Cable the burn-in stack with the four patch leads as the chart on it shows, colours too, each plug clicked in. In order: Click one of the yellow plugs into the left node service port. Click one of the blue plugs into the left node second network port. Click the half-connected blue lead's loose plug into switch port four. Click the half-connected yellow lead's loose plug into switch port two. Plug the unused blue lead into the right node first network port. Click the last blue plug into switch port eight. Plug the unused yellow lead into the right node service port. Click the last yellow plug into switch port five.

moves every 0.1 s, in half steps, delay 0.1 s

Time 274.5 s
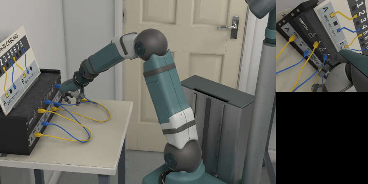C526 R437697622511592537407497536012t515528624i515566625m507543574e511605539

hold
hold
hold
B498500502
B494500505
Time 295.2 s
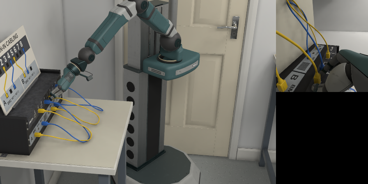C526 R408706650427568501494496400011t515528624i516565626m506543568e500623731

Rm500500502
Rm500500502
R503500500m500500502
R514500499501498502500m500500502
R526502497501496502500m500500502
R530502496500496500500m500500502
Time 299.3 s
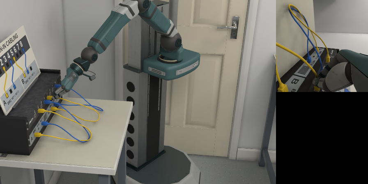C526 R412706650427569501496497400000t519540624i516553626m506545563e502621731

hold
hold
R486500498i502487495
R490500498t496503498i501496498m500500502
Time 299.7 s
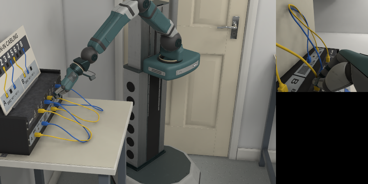C526 R412706650427569501496497400000t520539624i516552626m506545563e502621731

R493498498t496487501i499517502m500499506
R497498497t495476501i498525500m500497509
R500496497t495475501i498525500m500499505
R510492500500498500500t497480499i499518498m500500502
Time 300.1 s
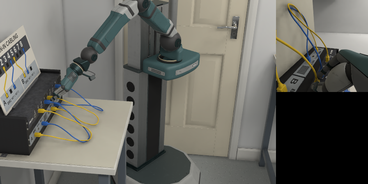C526 R412705650427568500496497400008t517530625i516563627m506543568e502621731

R536468500500496500500t499492499m500500502
R560446498500492500500t500499499i500507499m500501504
R576434498500490500500i500501500
R577434497500490500500t500501500i500499500
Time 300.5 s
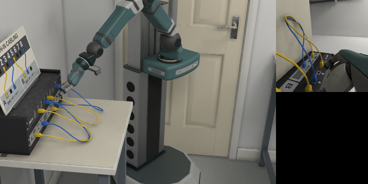C526 R419699649427568498500497400034t515513624i515581625m506543572e507616734

R578446489500490500500m500500501
R577458484502488499500
R571466484502488499500
R561472484500490500500
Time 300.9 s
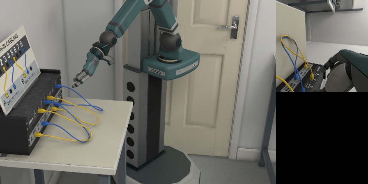C526 R438686647427568491509497400033t515514624i515580625m506544574e518608741

R537484488
hold
hold
R502500499500500500500
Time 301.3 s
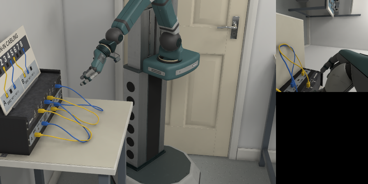C526 R445683645428568488513497401033t515514624i515580625m506544574e522605743

hold
R500500500
hold
hold
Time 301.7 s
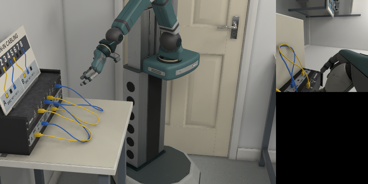C526 R445683645428568488513497401033t515514624i515580625m506544574e522605743

hold
hold
hold
hold
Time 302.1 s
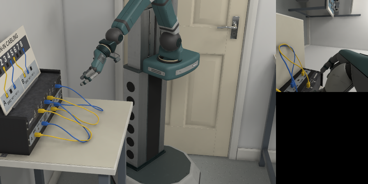C526 R445683645428568488513497401033t515514624i515580625m506544574e522605743

hold
hold
hold
hold
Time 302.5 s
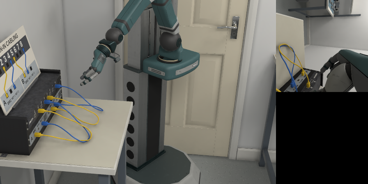C526 R445683645428568488513497401033t515514624i515580625m506544574e522605743

done
